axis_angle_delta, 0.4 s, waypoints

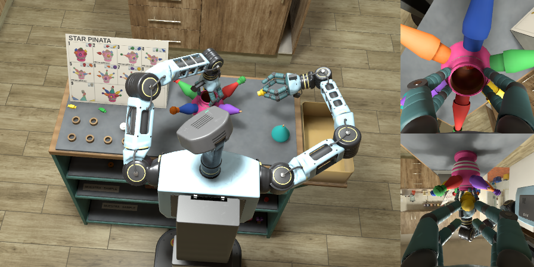R 502 -214 1095, -8 95 -29, -100 -9 1, 21, tips 19 -18 131, 19 20 131, -19 17 131, -19 -19 131. L 488 12 1037, 0 0 -100, 74 68 0, 54, tips 19 35 131, 19 -35 131, -19 -36 131, -19 36 131. Base. Camera -635 45 2566, 53 -1 -85, 5 -100 4

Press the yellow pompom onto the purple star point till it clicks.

right position: 0.4 1.3 -0.4; rotation: 0.78 -0.10 -0.61 0.8; gripper: 1.9; thumb: 0.0 0.1 0.0; index: 0.0 -0.2 0.0; middle: 0.0 0.0 -0.1; ring: 0.0 -0.1 0.1
left position: 0.0 0.0 0.2; rotation: 0.00 0.00 1.00 31.0; gripper: 3.9; thumb: 0.0 -1.2 -0.2; index: 0.0 1.7 -0.4; middle: 0.0 2.1 -0.4; ring: 0.0 -1.9 -0.4
base: 0.0 0.0 0.0
